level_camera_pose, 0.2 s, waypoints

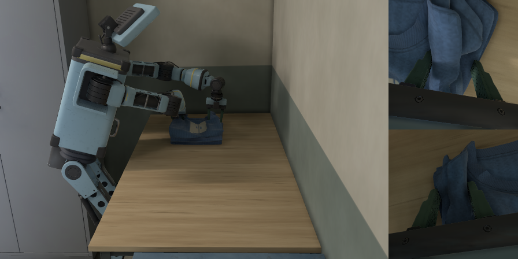R -114 767 2291, 10 73 68, 99 -5 -10, 44. L 94 772 2267, -9 100 -1, 99 9 -5, 58. Base. Camera 831, -1 34 94, 100 3 0
R471692823510573568599495490044 L524693817491600499599509495058 B500500500

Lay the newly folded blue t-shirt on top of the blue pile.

R471688821510573567599496490044 L524689817491600499600509495058
